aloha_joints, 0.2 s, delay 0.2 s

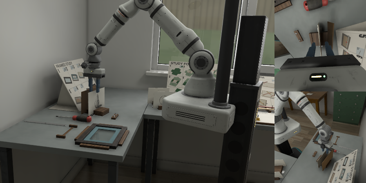R joints -14 41 98 0 42 95, 605 135 139, -1 -1 -100, 99 17 -1, 32. Torso joints 489. Base. Camera -292 1182 450, 50 -84 -22, -85 -52 5
[-0.245, 0.718, 1.703, -0.008, 0.736, 1.650, 0.29, 0.489, 0.000, 0.000, 0.000]

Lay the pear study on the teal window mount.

[-0.245, 0.730, 1.707, -0.009, 0.716, 1.651, 0.00, 0.489, 0.000, 0.000, 0.000]
